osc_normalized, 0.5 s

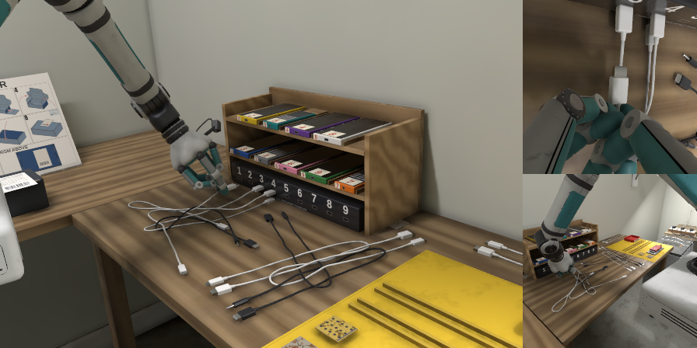R 597 215 36, 41 -38 -83, -64 -77 4, 4, tips 0 -2 139, -21 7 90, 9 11 148, 13 5 115, 10 -7 116. Base. Camera 159 -779 459, 45 82 -34, 86 -50 -7

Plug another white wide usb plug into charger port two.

[0.152, 0.168, -0.064, -0.070, 0.013, 0.444, 0.98, 0.000, 0.002, 0.007, 0.000, 0.000, 0.000, 0.002, -0.003, 0.008, 0.000, 0.000, 0.000, 0.000, 0.000, 0.000, 0.000, 0.000, 0.000]
